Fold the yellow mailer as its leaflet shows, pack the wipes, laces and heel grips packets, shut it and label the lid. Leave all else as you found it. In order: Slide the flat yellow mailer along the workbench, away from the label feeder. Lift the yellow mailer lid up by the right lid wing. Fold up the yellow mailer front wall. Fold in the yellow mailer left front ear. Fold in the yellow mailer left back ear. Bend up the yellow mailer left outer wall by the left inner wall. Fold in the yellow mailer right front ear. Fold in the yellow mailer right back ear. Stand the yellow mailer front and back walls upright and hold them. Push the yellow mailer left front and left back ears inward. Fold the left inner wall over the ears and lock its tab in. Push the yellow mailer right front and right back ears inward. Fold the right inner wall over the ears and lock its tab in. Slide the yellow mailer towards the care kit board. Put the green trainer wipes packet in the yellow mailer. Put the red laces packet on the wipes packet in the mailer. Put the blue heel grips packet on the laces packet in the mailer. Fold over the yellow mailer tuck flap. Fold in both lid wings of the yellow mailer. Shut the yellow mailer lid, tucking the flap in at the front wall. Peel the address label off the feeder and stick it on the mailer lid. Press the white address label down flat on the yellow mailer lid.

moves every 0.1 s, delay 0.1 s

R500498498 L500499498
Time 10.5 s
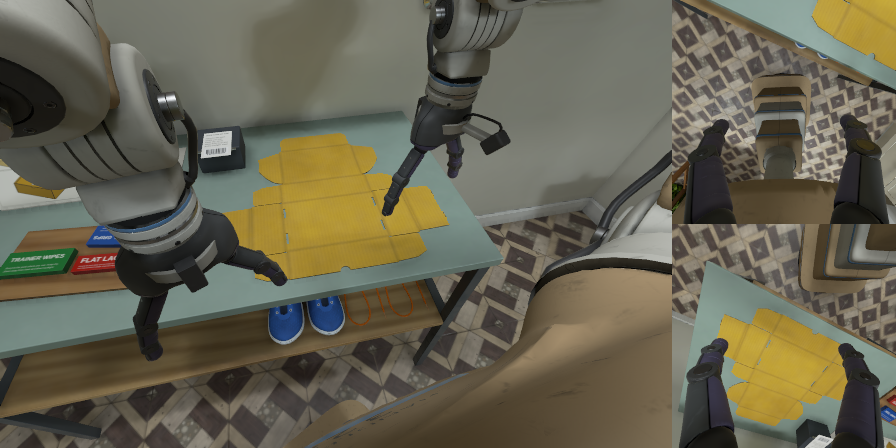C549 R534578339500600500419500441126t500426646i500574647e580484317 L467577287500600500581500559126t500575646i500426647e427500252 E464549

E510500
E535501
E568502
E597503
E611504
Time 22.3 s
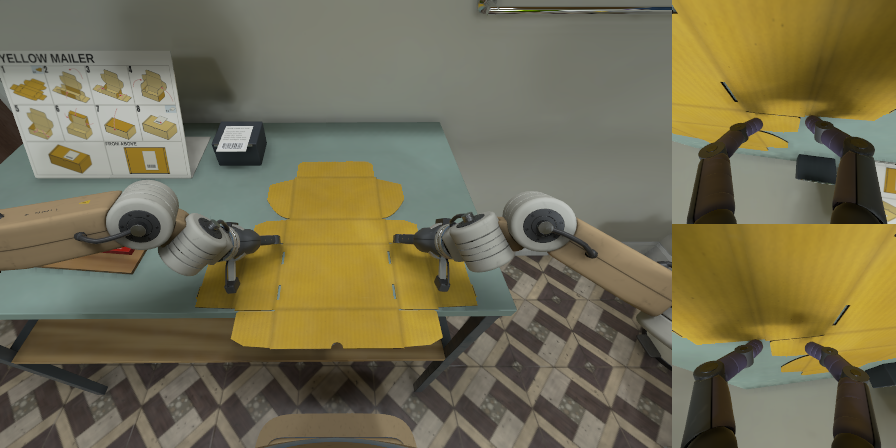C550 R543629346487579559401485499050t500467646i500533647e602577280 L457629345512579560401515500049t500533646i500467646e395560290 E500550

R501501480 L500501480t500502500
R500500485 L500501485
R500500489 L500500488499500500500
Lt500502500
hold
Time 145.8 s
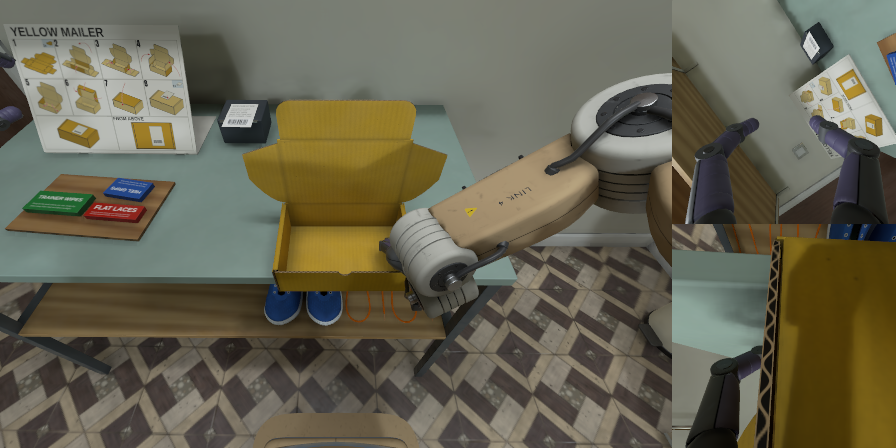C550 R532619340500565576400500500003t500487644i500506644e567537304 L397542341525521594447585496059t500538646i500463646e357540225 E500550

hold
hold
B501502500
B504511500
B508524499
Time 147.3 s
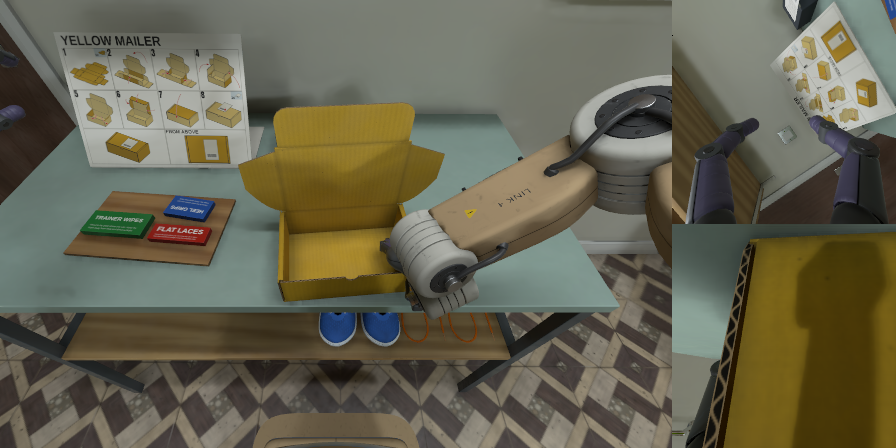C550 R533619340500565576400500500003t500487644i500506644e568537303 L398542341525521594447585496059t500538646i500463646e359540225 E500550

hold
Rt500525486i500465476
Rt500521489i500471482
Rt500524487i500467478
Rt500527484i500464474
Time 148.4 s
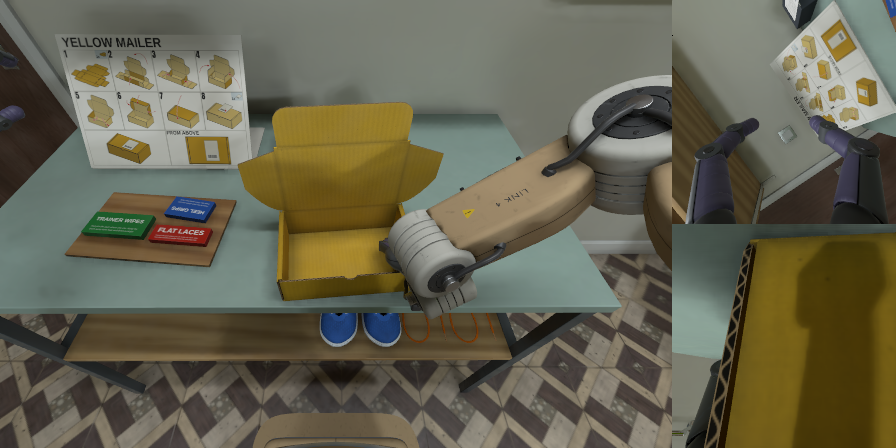C550 R532619340500565576400500500003t500487644i500506644e566537304 L398542341525521594447585496059t500538646i500463646e357540225 E500550

Rt500503499i500496499
Rt500500499i500501500
R501498498t500498499i500502499
R501498498500500500500t500498499i500503499
hold
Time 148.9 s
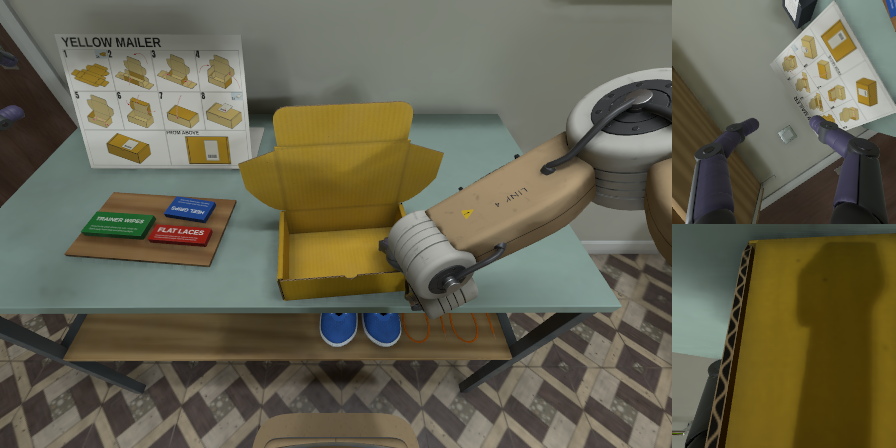C550 R532619340500564576400500500008t500483645i500508644e565536304 L398542341525521594447585496059t500538646i500463646e357540225 E500550

R500498499
hold
Rt500495500i500508501
Rt500494501i500510502
Ri500510502
Rt500499501
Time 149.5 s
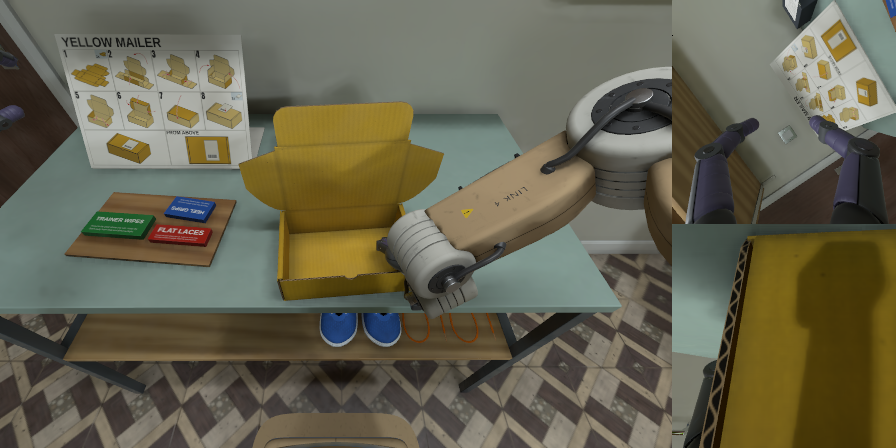C550 R532619340500565576400500500020t500479645i500515645e565535304 L398542341525521594447585496059t500538646i500463646e357540225 E500550

R501493498t500499501i500505501
R501474494498500501500e495467498
R502458492493499502500e503441494 Le500499500
R503461492483498503500e534442491
R503471493474497505500i500501500
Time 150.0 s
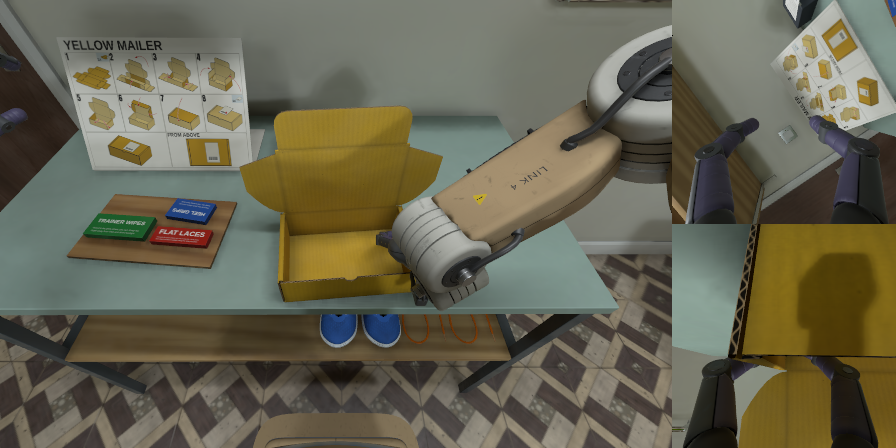C550 R532610339498567574400499499029t500476646i500522646e565523303 L398543341525521595447585496059t500538646i500463646e357540225 E500550

R501472495471495507500
R505474495473495510500
R522478493483497517500
R542483490494499524500
R554488488501501528500
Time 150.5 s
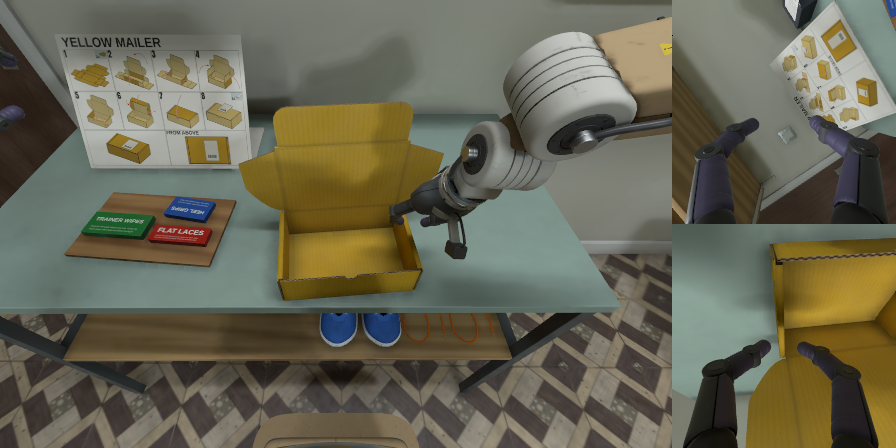C550 R536597334482590539402482496031t500476646i500523646e596510295 L398542341525521594447585496059t500538646i500463646e358540225 E500550

R558491488504502529500
R556492489505503528500
R554492489506503528500
R552492490506503527500
R549493491505503525500
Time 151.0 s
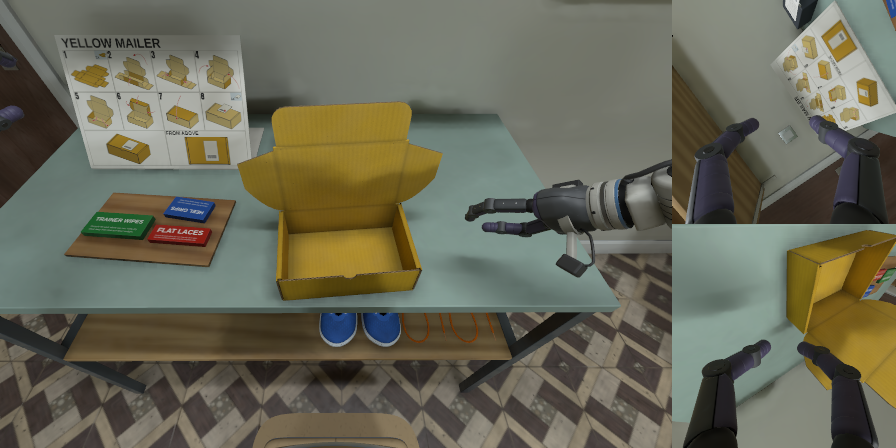C550 R562591329442568545423436497031t500476646i500523646e638531256 L397542341525521594447585496059t500538646i500463646e357540225 E500550

R544494492505503522500
R535495493504502517500
R521497495502501511500
R506499498501500504500
hold
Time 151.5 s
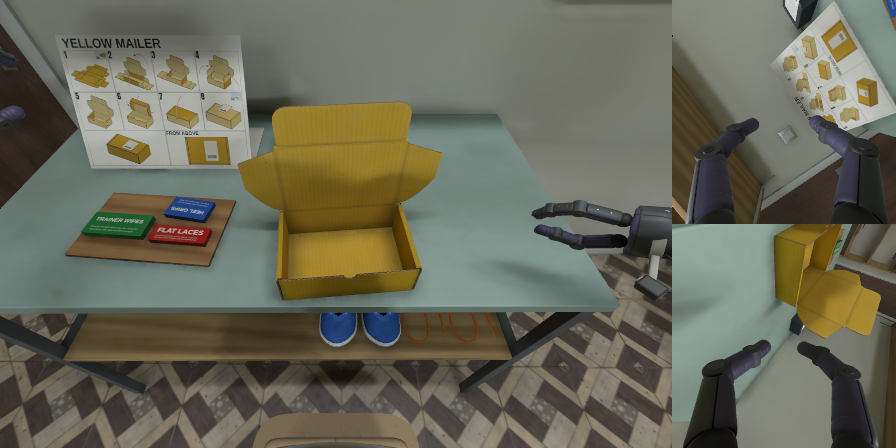C550 R582588326425541552449414494031t500476646i500523646e642537235 L397542341525521594447585496059t500538646i500463646e357540226 E500550

hold
B501499500
B508493501
B519483502
B529474502
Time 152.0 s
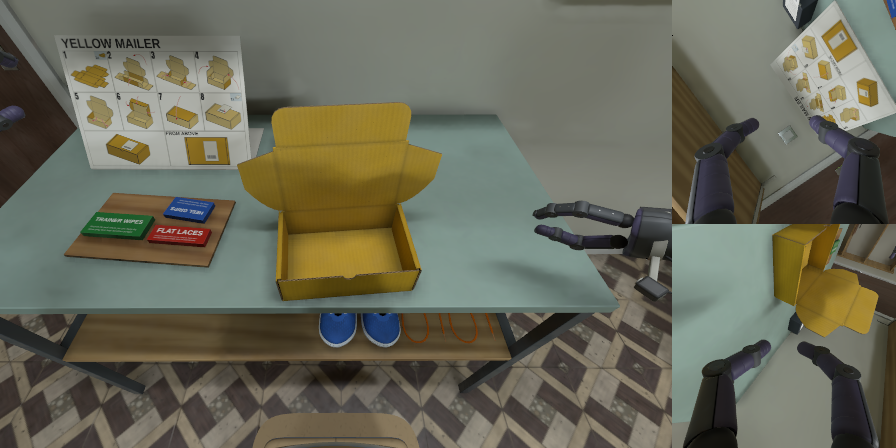C550 R582588326425540553449414493031t500476646i500523646e643538236 L397542342525520595447585496059t500538646i500463646e358540227 E500550

B532470502
B529473502
B520482502
hold
hold
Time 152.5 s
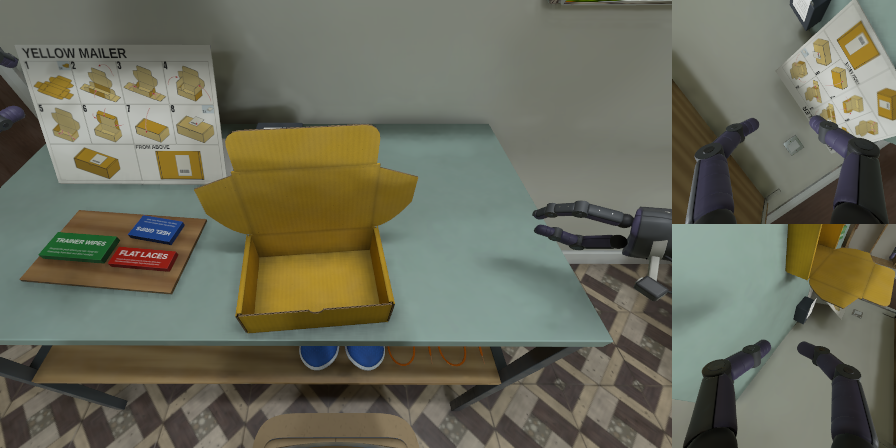C550 R582589326425540552450414494031t500476646i500523646e641537234 L397542341525521594447584495059t500538646i500463646e355540224 E500550

hold
hold
hold
hold
hold
